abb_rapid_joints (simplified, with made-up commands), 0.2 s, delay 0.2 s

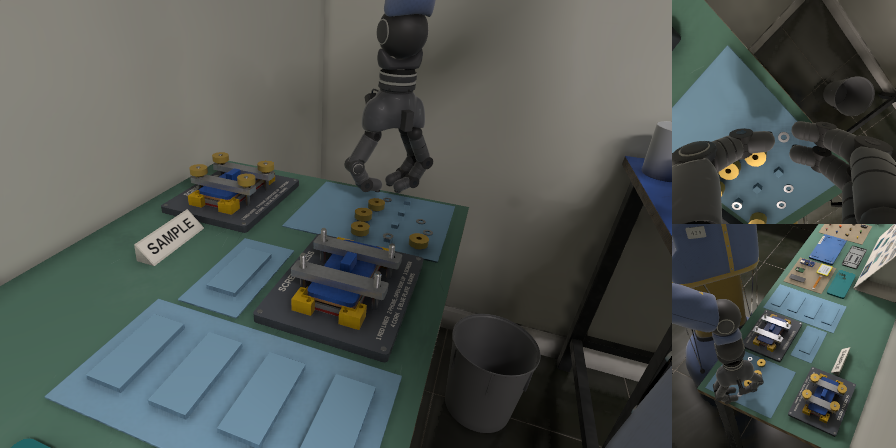R joints 117 26 -126 114 -59 13 -90, 691 -102 823, 0 0 -100, -10 -100 0, 18, tips 0 -22 158, 15 18 160, -15 18 160. Torso joints 562. Camera 114 341 1157, 75 -44 -50, -49 -87 4
MoveAbsJ [117.2,25.8,-126.0,114.0,-59.3,13.0,-90.3], v10, fine, tool0;
g_MoveTo 17.8;
Set_thumb [0.0,-22.4,158.2];
Set_index [15.2,18.1,160.0];
Set_middle [-15.2,17.8,159.8];
Set_torso [562.2];

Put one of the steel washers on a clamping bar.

MoveAbsJ [116.2,25.7,-126.3,113.8,-58.9,12.0,-90.7], v50, fine, tool0;
g_MoveTo 16.0;
Set_thumb [0.0,-19.8,157.7];
Set_index [15.2,18.8,159.9];
Set_middle [-15.2,18.6,159.9];
